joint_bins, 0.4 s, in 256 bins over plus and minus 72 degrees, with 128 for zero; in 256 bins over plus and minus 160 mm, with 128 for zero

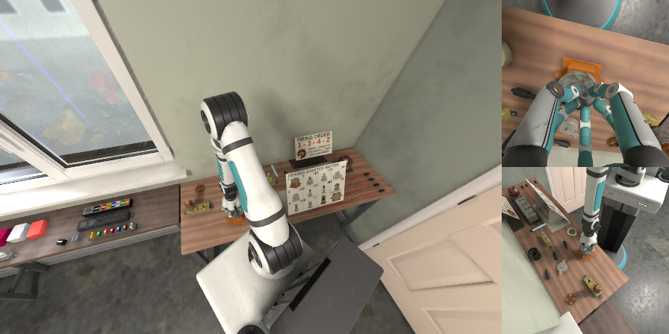R joints 11 41 134 2 5 -36, 392 -65 120, 0 0 -100, 92 39 0, 26, tips 0 -21 146, 20 -7 147, 13 17 147, -12 17 147, -20 -7 147. Torso joints 866. Base. Camera 2 136 1008, 49 -42 -77, -65 -76 0

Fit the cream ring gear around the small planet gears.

138 121 133 128 130 118 93 128 117 128 138 124 127 134 137 128 122 137 128 117 124 128 128 128 128 128
